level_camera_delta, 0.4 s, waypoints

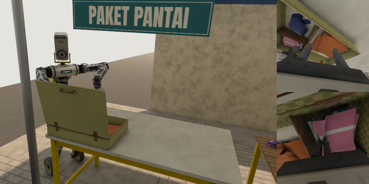R -517 739 1433, 0 100 0, -94 0 33, 7. L -345 597 1659, 2 93 -38, 100 0 5, 69. Base. Camera 808, 2 28 96, 100 -6 0

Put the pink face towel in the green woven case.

R500501500500501500515 L500500500501501500500 B500500500
